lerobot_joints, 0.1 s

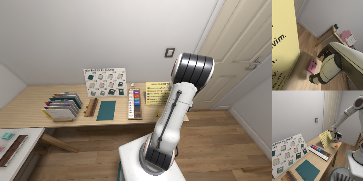R joints 46 22 121 -70 58 96, 287 -426 52, -15 8 -98, -49 -87 0, 59, tips 21 12 177, 21 121 179, 9 62 106, -14 57 94, -31 55 84. Torso joints 475. Base. Camera 15 126 782, 64 -25 -73, -37 -93 0
{"j1.pos": 45.6, "j2.pos": 22.2, "j3.pos": 121.0, "j4.pos": -70.0, "j5.pos": 57.7, "j6.pos": 96.3, "grip.pos": 43, "thumb_x.pos": 21.5, "thumb_y.pos": 11.6, "thumb_z.pos": 176.7, "index_x.pos": 20.9, "index_y.pos": 121.2, "index_z.pos": 178.6, "middle_x.pos": 9.1, "middle_y.pos": 61.7, "middle_z.pos": 105.6, "ring_x.pos": -14.1, "ring_y.pos": 56.9, "ring_z.pos": 94.0, "little_x.pos": -30.7, "little_y.pos": 55.4, "little_z.pos": 84.2, "t1.pos": 474.6, "forward.pos": 0.0, "left.pos": 0.0, "turn_left.pos": 0.0}

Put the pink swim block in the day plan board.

{"j1.pos": 45.4, "j2.pos": 24.0, "j3.pos": 120.8, "j4.pos": -70.9, "j5.pos": 57.0, "j6.pos": 97.7, "grip.pos": 32, "thumb_x.pos": 21.5, "thumb_y.pos": 23.6, "thumb_z.pos": 176.7, "index_x.pos": 20.9, "index_y.pos": 112.7, "index_z.pos": 178.6, "middle_x.pos": 9.1, "middle_y.pos": 61.7, "middle_z.pos": 105.3, "ring_x.pos": -14.4, "ring_y.pos": 57.2, "ring_z.pos": 93.2, "little_x.pos": -30.4, "little_y.pos": 55.3, "little_z.pos": 84.2, "t1.pos": 474.6, "forward.pos": 0.0, "left.pos": 0.0, "turn_left.pos": 0.0}
